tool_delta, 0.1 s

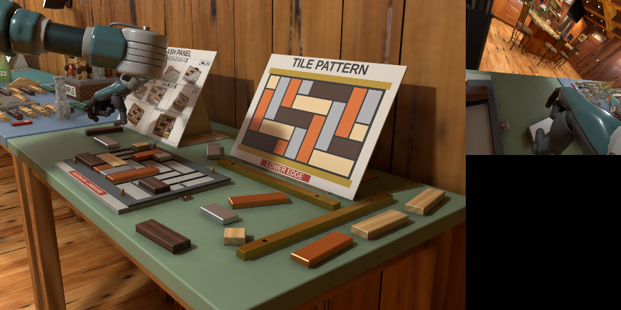R -363 308 1330, -15 99 3, -97 -16 19, 28, tips 16 17 107, 16 77 107, 7 44 74, -10 40 66, -22 39 60. Base. Camera 1232, 0 29 96, 100 2 0

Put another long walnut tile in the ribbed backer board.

R464519503503497519501t500499500i500500500m500500500r500500500l500500500 B500500500
